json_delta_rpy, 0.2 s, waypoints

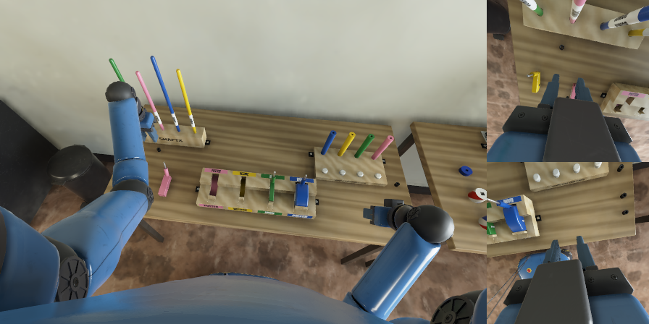R 378 -349 188, 41 1 -91, 1 -100 0, 34. L 598 416 161, 8 -1 -100, -1 -100 1, 34. Base. Camera 98 8 872, 52 6 -85, 11 -99 0

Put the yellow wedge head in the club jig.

{"right": {"position": {"x": -0.2, "y": 0.1, "z": 0.8}, "rotation": {"roll": -0.2, "pitch": 0.4, "yaw": -0.1}}, "left": {"position": {"x": -16.7, "y": 58.5, "z": -20.0}, "rotation": {"roll": 0.4, "pitch": -2.1, "yaw": -0.3}}, "base": {"forward": -0.3, "left": 0.0, "turn_left": 0.0}}
